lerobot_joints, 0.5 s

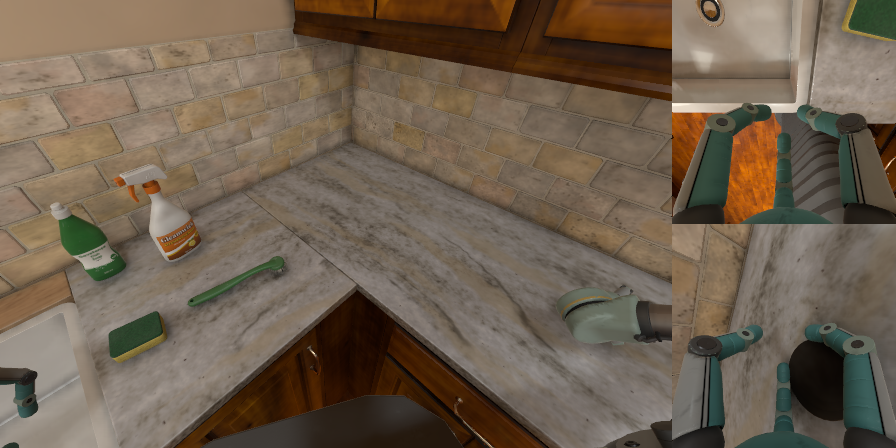R joints 24 91 -71 114 43 -94 -18, 290 -689 26, 20 -80 -57, -14 55 -82, 56, tips 0 -36 146, 31 17 146, -31 17 147. L joints 108 84 -109 135 -123 107 -14, 306 382 138, 0 0 -100, 86 -50 0, 35, tips 0 26 147, 22 -12 147, -22 -13 147. Torso joints 461. Base. Head -14 41. Camera 105 -21 590, 73 -19 -66, -25 -97 0
{"right_j1.pos": 24.2, "right_j2.pos": 91.2, "right_j3.pos": -70.9, "right_j4.pos": 114.2, "right_j5.pos": 43.1, "right_j6.pos": -94.0, "right_j7.pos": -17.7, "right_grip.pos": 39, "right_thumb_x.pos": 0.0, "right_thumb_y.pos": -35.9, "right_thumb_z.pos": 146.4, "right_index_x.pos": 31.0, "right_index_y.pos": 17.5, "right_index_z.pos": 146.4, "right_middle_x.pos": -31.3, "right_middle_y.pos": 17.5, "right_middle_z.pos": 146.5, "left_j1.pos": 108.3, "left_j2.pos": 84.3, "left_j3.pos": -108.7, "left_j4.pos": 135.2, "left_j5.pos": -123.3, "left_j6.pos": 107.3, "left_j7.pos": -13.8, "left_grip.pos": 25, "left_thumb_x.pos": 0.0, "left_thumb_y.pos": 26.0, "left_thumb_z.pos": 146.8, "left_index_x.pos": 22.0, "left_index_y.pos": -12.4, "left_index_z.pos": 146.8, "left_middle_x.pos": -22.4, "left_middle_y.pos": -12.8, "left_middle_z.pos": 146.8, "t1.pos": 460.9, "forward.pos": 0.0, "left.pos": 0.0, "turn_left.pos": 0.0, "pan.pos": -14.3, "tilt.pos": 41.3}

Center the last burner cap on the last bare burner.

{"right_j1.pos": 28.9, "right_j2.pos": 97.0, "right_j3.pos": -71.3, "right_j4.pos": 122.2, "right_j5.pos": 48.1, "right_j6.pos": -97.7, "right_j7.pos": -19.0, "right_grip.pos": 40, "right_thumb_x.pos": 0.0, "right_thumb_y.pos": -36.1, "right_thumb_z.pos": 146.5, "right_index_x.pos": 31.1, "right_index_y.pos": 18.8, "right_index_z.pos": 146.4, "right_middle_x.pos": -30.8, "right_middle_y.pos": 18.9, "right_middle_z.pos": 146.5, "left_j1.pos": 108.6, "left_j2.pos": 84.4, "left_j3.pos": -108.5, "left_j4.pos": 135.2, "left_j5.pos": -123.1, "left_j6.pos": 107.7, "left_j7.pos": -14.0, "left_grip.pos": 25, "left_thumb_x.pos": 0.0, "left_thumb_y.pos": 26.7, "left_thumb_z.pos": 146.5, "left_index_x.pos": 22.3, "left_index_y.pos": -12.6, "left_index_z.pos": 146.9, "left_middle_x.pos": -22.1, "left_middle_y.pos": -13.0, "left_middle_z.pos": 147.1, "t1.pos": 459.2, "forward.pos": 0.0, "left.pos": 0.0, "turn_left.pos": 0.0, "pan.pos": -14.3, "tilt.pos": 41.3}
